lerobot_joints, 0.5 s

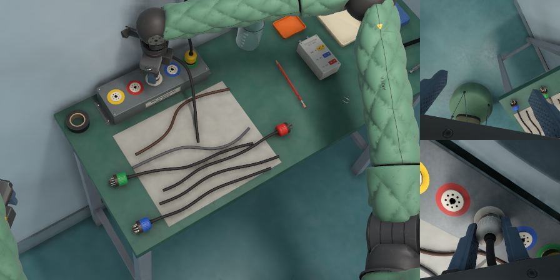R joints -37 115 27 99 108 -75 20, 725 -597 75, 1 -1 -100, 1 -100 1, 30. L joints 116 16 -98 70 -67 98 -125, 875 -33 319, 0 0 -100, 0 -100 0, 110. Torso joints 528. Camera 504 235 1424, 2 -45 -89, -97 -22 9
{"right_j1.pos": -36.6, "right_j2.pos": 115.4, "right_j3.pos": 27.2, "right_j4.pos": 98.6, "right_j5.pos": 107.9, "right_j6.pos": -75.0, "right_j7.pos": 19.7, "right_grip.pos": 28, "left_j1.pos": 115.8, "left_j2.pos": 15.7, "left_j3.pos": -97.7, "left_j4.pos": 70.3, "left_j5.pos": -66.8, "left_j6.pos": 97.6, "left_j7.pos": -125.4, "left_grip.pos": 100, "t1.pos": 527.5}

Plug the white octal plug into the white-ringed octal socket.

{"right_j1.pos": -38.1, "right_j2.pos": 115.5, "right_j3.pos": 27.0, "right_j4.pos": 98.3, "right_j5.pos": 108.1, "right_j6.pos": -73.7, "right_j7.pos": 19.7, "right_grip.pos": 0, "left_j1.pos": 115.7, "left_j2.pos": 15.4, "left_j3.pos": -97.7, "left_j4.pos": 69.8, "left_j5.pos": -66.8, "left_j6.pos": 97.7, "left_j7.pos": -125.6, "left_grip.pos": 100, "t1.pos": 526.8}
